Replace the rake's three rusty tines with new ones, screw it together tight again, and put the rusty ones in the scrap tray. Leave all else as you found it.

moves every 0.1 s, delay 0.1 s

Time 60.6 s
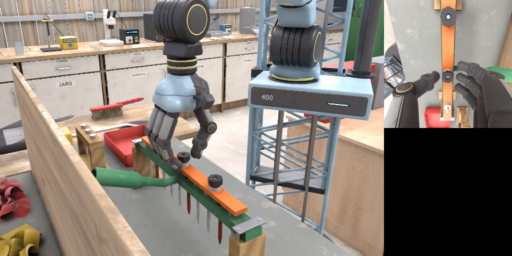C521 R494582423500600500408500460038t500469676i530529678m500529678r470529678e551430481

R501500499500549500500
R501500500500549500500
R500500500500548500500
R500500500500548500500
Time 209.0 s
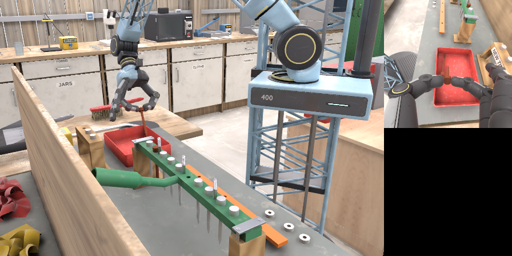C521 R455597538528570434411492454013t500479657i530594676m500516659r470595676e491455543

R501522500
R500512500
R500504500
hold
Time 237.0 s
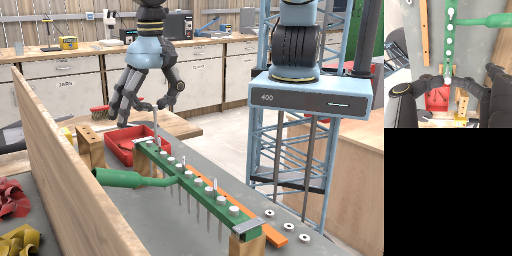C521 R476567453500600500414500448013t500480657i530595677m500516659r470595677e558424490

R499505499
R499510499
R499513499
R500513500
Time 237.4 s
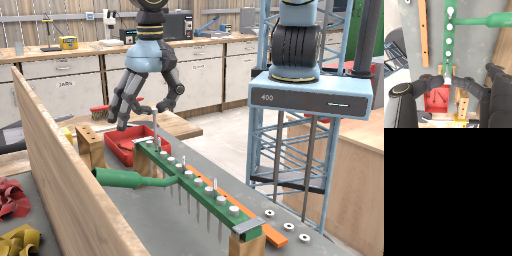C521 R476570453500600500414500448013t500480657i530595677m500516659r470595677e557425489

R500513500
R500514500
R500520500
R500528500
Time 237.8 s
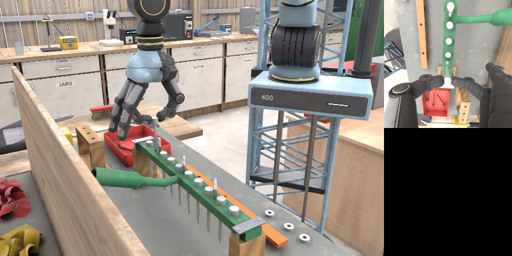C521 R476576453500600500414500448013t500480657i530595677m500516659r470595677e554427486

R500534500
R500536500
R500530501
R500523500
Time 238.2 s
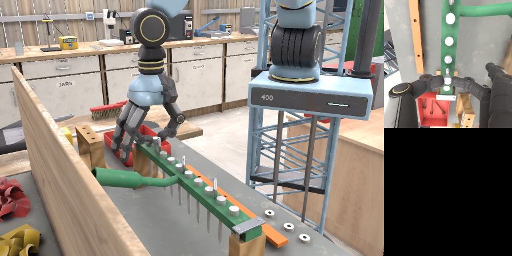C521 R476590453500600500414500448013t500480657i530595677m500516659r470595677e548432479

R501512500
hold
hold
hold
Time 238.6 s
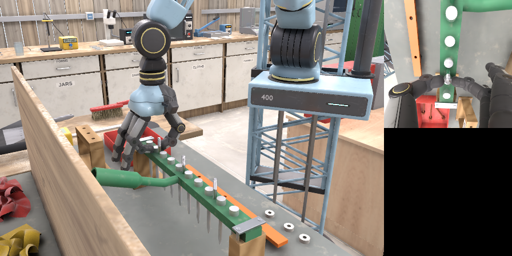C521 R476594453500600500414500448013t500480657i530595677m500516659r470595677e545434476

Rt500503499m500494498
Rt500501499m500498499
Rt500499500m500500499
Rm500501500
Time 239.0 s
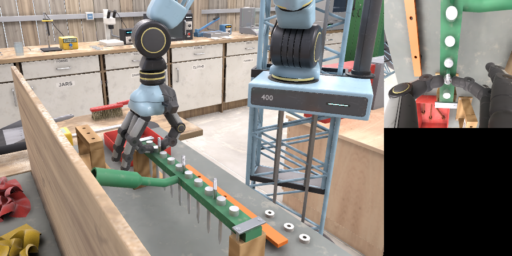C521 R476594453500600500414500448014t500480657i530595677m500517660r470595677e545434476

Rt500499500
Rt500499500m500501500
Rt500497500m500503500
Rt500495500m500504500
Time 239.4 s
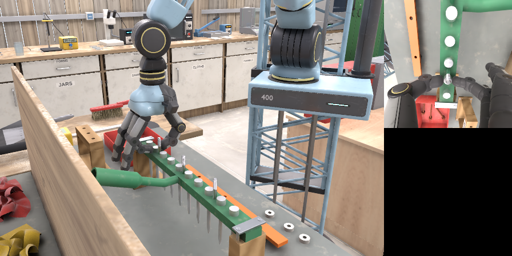C521 R476594453500600500414500448017t500478658i530595677m500519660r470595677e545434476

Rt500496500i500504498r500504498
Rt500498500i500516491r500516491
R500499500i500519489m500501500r500521487
R500490500i500519488m500501500r500520487
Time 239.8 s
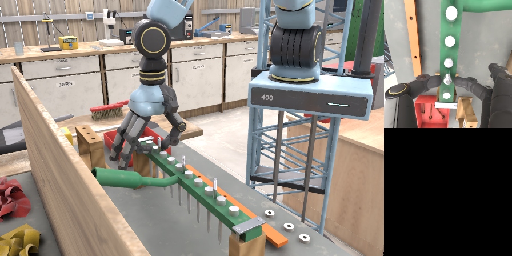C521 R476594453500600500414500448024t500474657i530604672m500522660r470605672e545434476

R500479500i500514490r500514489
R500467500i500511492r500509493
R502461498i500507494
R509464486r500505496
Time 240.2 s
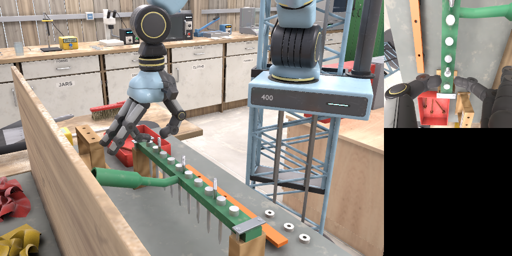C521 R476584453500600500414500448025t500474657i530623659m500523660r470620661e549431480

R518473471i500502498
R525485459i500504496e521498493
R528493454
R528497454
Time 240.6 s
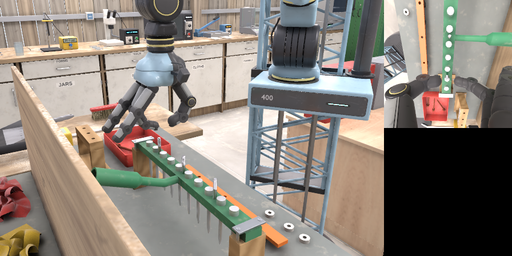C521 R484574440500600500414500448025t500474657i530622660m500523660r470624657e558427483

R526498457i500503497
R520499467
R514500478
R506500490
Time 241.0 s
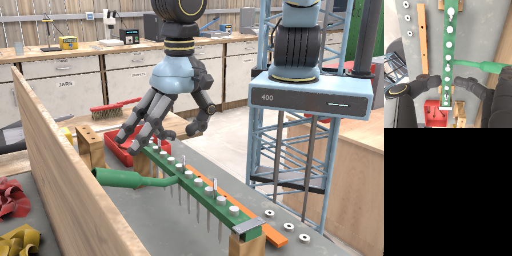C521 R494574424499600501414500448025t500474657i530621660m500523660r470625657e564428477

R502500497i500503497
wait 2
Rt500498503i500502498m500503502r500499501
Rt500484515i500495504m500517513r500491508
Rt500463521i500488508m500541520r500479515
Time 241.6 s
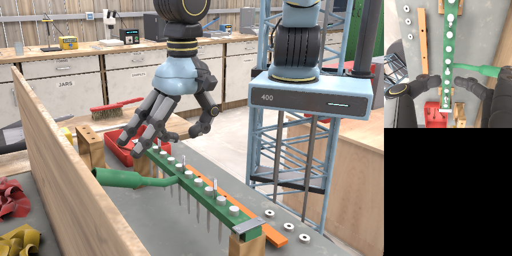C521 R495574423500600500414500448026t500474658i530620661m500523661r470624657e564429477

Rt500447516i500481512m500551515r500476516
Rt500450505i500478511m500544505r500475513
hold
Rt500483496m500515497
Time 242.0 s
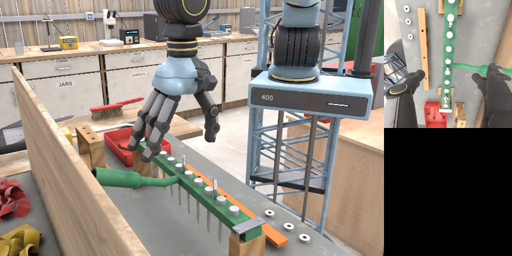C521 R495574423500600500414500448128t500424680i530597677m500576681r470599674e564429477

hold
hold
R503500502t500502500i500497500m500496500r500495501
R507500505t500506500i500493500m500492500r500492501
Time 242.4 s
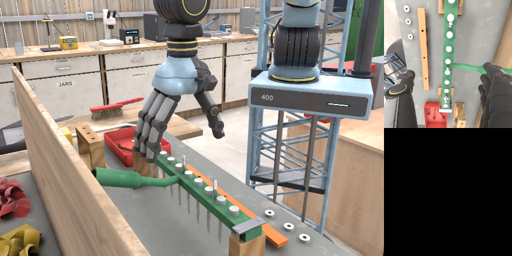C521 R495574423500600500414500448152t500408676i530590678m500590678r470591678e564429477

R512500508t500509500i500491500m500490500r500490500
R516500510t500510499i500490499m500490499r500490499
R520500512t500509499i500490499m500490499r500490499
R524500515t500508500i500490500m500490500r500490500
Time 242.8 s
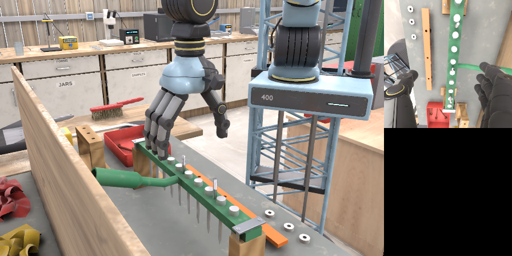C521 R499574425500600500414500448137t500418677i530579679m500578678r470579678e566427480

R526500516t500507500i500490500m500490500r500490500
R527502517t500507499i500490500m500489500r500489500
R526505516t500507499i500489500m500489500r500489500
R525509516t500508499i500489500m500489500r500489500
